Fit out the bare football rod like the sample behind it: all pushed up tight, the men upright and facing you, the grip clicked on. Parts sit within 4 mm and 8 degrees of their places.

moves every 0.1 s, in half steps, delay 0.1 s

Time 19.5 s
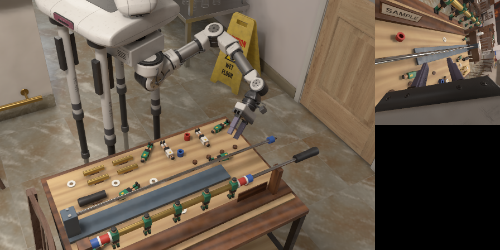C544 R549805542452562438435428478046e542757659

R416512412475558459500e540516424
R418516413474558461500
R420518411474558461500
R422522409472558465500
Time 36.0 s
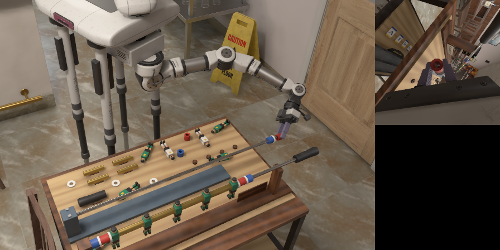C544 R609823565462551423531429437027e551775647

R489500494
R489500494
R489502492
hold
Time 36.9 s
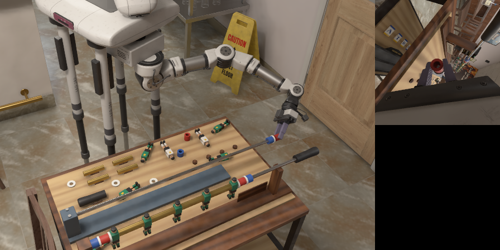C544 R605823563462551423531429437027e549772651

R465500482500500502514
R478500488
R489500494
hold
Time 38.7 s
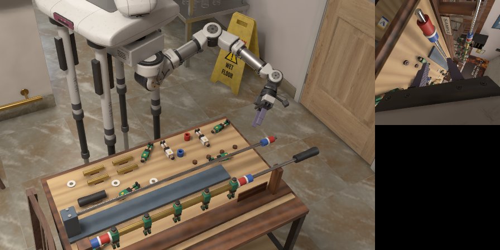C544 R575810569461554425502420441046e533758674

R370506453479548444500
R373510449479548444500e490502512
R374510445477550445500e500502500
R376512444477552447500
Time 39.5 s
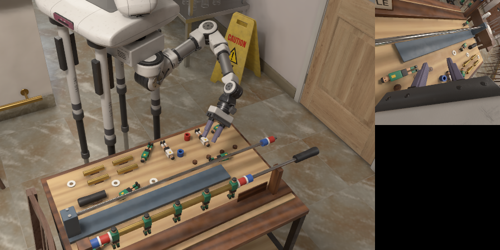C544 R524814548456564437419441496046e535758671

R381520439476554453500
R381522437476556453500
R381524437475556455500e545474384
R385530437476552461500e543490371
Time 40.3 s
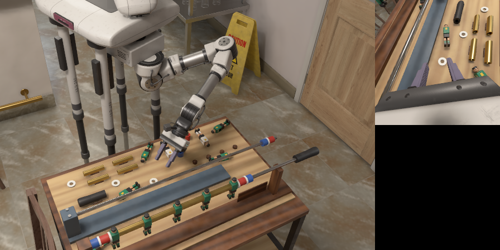C544 R478827523453571448424498565046e552758624

R478554486e514550458
R499532496
hold
R502502500
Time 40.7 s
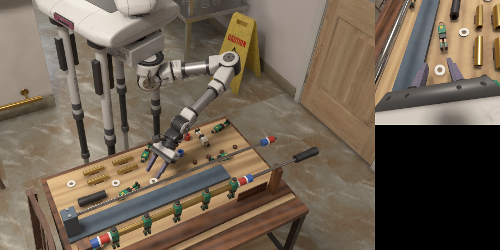C544 R473836520453571448426500568046e553764618

hold
hold
R502522498
R500544498
R500552498
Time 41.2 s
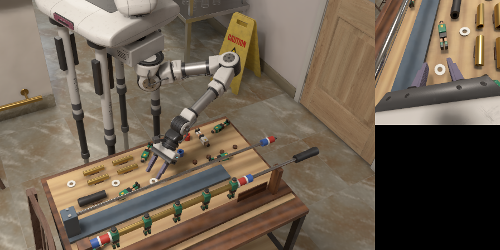C544 R473839520453571448426500567046e554767617

R500542500500500500460
R502526500500500498460
R500512500500500500460
R500504500500500500460
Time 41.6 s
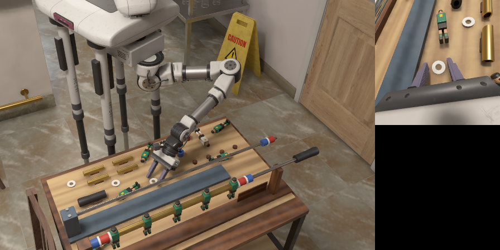C544 R473846520453571448426501568034e555772616

hold
hold
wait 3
R500480502
R502454502
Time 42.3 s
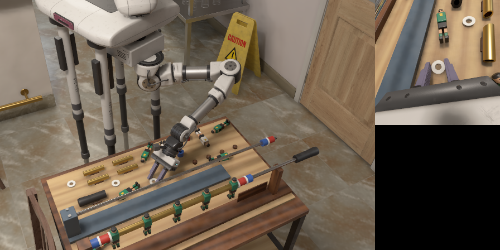C544 R473846520453571448426500567033e555771616

R506422509502498500500
R513408520505492505500
R535414545510484512500
R557432567515478519500
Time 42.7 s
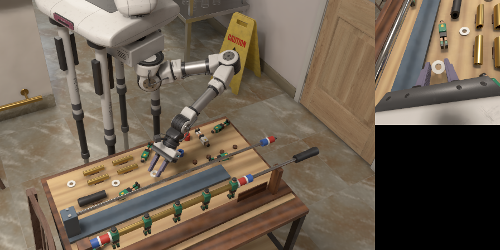C544 R475831523454572448424497564033e552760627

R579456581522468526500
R591476585527458533500
R601490583528452537500
R608496578530450538500
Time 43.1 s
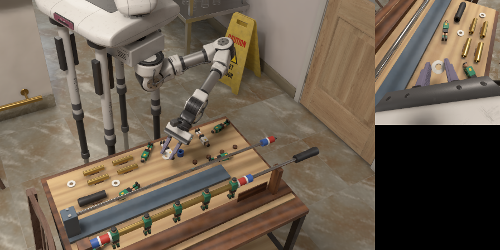C544 R491822539453571448413473542033e545767658

R611500572530450540500
R614502567528448539500
R619504563527448541500
R621504560527450541500
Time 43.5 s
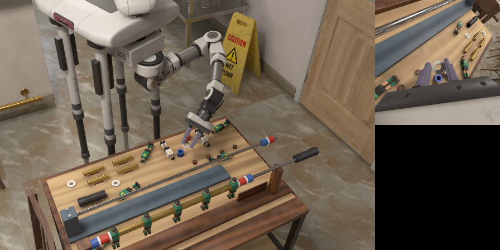C544 R513822553454569444416445502033e534771677

R621504554525450541500
R621504550523450541500
R624504546523452543500
R627502542523452543500
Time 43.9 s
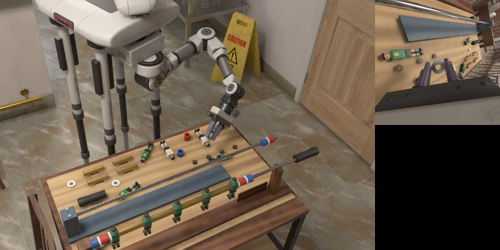C544 R538823564454565440441427465033e530771681

R628502537521452544500
R626500534521452544500
R627500530519454544500
R629498527519456544500
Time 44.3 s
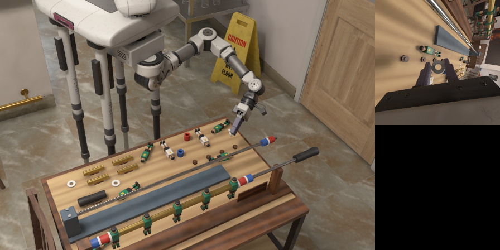C544 R564823571456561434482422440033e534771677

R630498521515460543500
R631496517512464539500
R632498511505470529500
R630498502502478521500
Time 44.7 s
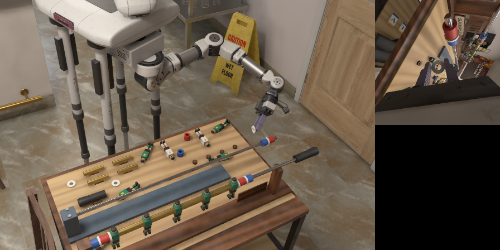C544 R591821576458555428521429433033e543774666

R617500492500488512500
R597500480497494504500
R557506465
R518510456
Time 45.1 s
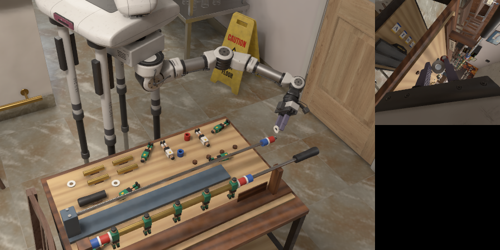C544 R613821574460551424532430436033e552781646

R485512457e501494496
R472510465
R477506480500500500500
hold
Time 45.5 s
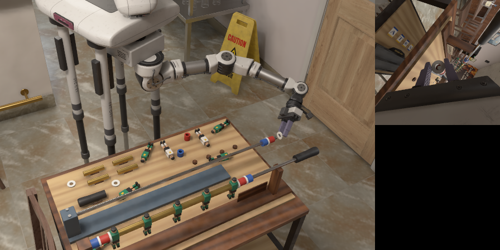C544 R610823566461551424532430436033e551780647

hold
hold
R498500498
R499502496
R495502495
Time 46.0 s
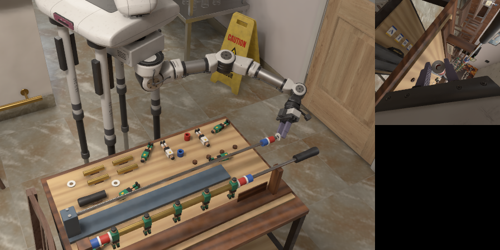C544 R610823565460551424532430436033e551780647

R493502495
R490500496
R489500496
R489500494
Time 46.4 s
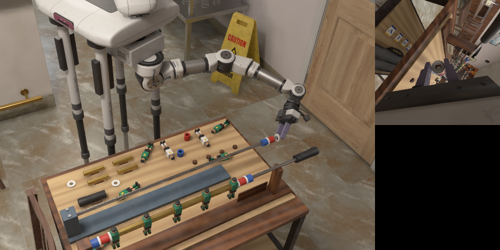C544 R608823564461551424532430436033e551780649

R489500494
R489500494
hold
hold
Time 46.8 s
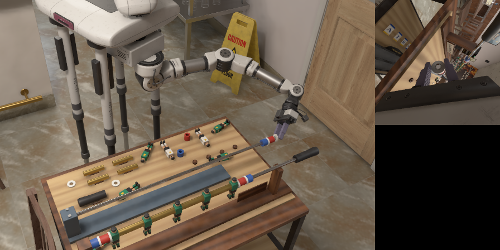C544 R606823563460551424532430436033e550779650

hold
R472502485
R446502470
R435500464
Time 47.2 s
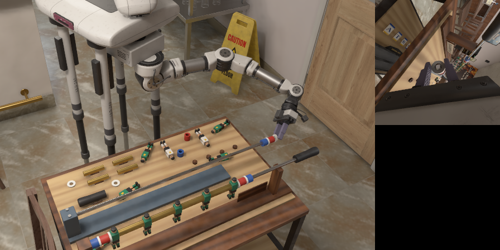C544 R603823562460551424532430436033e549778653

R446502470500500500515
R467500482
R483500491
hold
